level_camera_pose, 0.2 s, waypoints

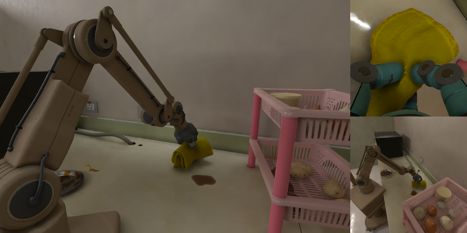R 76 355 904, 41 82 40, 89 -28 -35, 13, tips 0 -19 115, 12 7 114, -15 9 115. Camera 1369, 0 24 97, 100 0 0
R519589476541582540589472465013t500500500i500500500m500500500

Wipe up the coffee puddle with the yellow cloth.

R521589471543582538588472461000t500513491i485491484m519489481
